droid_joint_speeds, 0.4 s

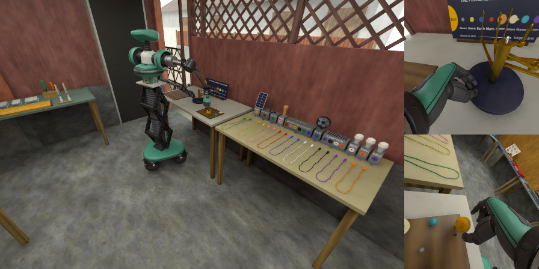R joints 40 91 -88 91 -112 74 -25, 167 -621 900, 0 0 -100, -80 -60 0, 36, tips 15 11 125, 15 82 125, 6 43 74, -10 40 66, -21 39 60. L joints 36 -6 -81 55 -10 -45 118, 450 -195 840, 12 -51 -85, -97 -25 1, 5, tips 15 -37 124, 24 -57 125, 6 -56 125, -10 -40 66, -21 -39 60. Torso joints 430. Base. Camera -1267 -1608 1659, 68 51 -53, 59 -80 -1

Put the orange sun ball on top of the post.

[-0.08, -0.17, -0.04, -0.19, -0.01, -0.12, 0.03, 0.62, 0.000, 0.000, 0.000, 0.000, 0.000, 0.000, 0.000, 0.000, 0.000, 0.000, 0.000, 0.000, 0.000, 0.000, 0.000, 0.00, 0.00, 0.00, 0.01, 0.00, 0.00, 0.00, 0.87, 0.000, 0.000, 0.000, 0.000, 0.000, 0.000, 0.000, -0.002, 0.000, 0.000, 0.000, 0.000, 0.000, 0.000, 0.000, 0.000, 0.000, 0.000, 0.000]
